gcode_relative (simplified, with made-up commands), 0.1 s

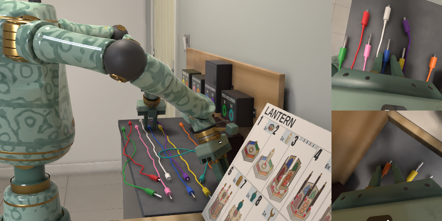R 562 -355 19, 32 -28 -90, -66 -75 0, 29. L 440 291 15, -1 43 -90, 100 2 0, 23. Base. Camera 230 -1344 442, 16 96 -21, 99 -17 0

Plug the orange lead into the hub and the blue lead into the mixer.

T1 G91 G1 X-4.8 Y0.7 Z6.1 A0.0 B0.0 C-1.0 S19.2
